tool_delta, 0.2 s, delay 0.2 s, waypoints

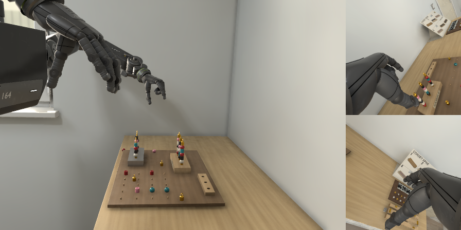R -137 39 417, 0 100 0, 100 0 -9, 81, tips 13 -10 103, 18 89 104, 3 90 105, -11 90 102, -24 88 86. L -59 151 1074, 23 92 -31, -77 37 52, 44, tips 12 -1 105, 12 -77 105, 6 -37 62, -8 -34 56, -18 -32 50. Base. Camera 416, 1 20 98, 100 -3 0

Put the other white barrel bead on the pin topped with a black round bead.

R499500500500500500500t500500500 L509498507499496472499t500500500i500500500m500500499r500500499l500499499 B500500500
